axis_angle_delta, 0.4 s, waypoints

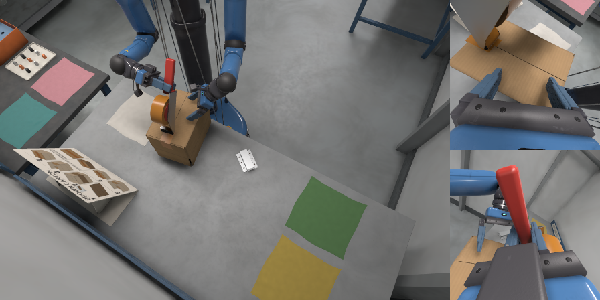R 403 -83 381, 54 83 -13, 68 -34 65, 26. L 405 -26 234, -9 -70 -70, -99 13 0, 94. Base. Camera 1106 80 1239, -43 1 -90, 13 99 -5

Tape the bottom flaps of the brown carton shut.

right position: 0.1 0.0 -0.2; rotation: 0.37 0.93 -0.02 1.3; gripper: 0.0
left position: 2.1 -0.2 -0.5; rotation: 0.03 0.02 -1.00 11.4
base: 0.0 0.0 0.0
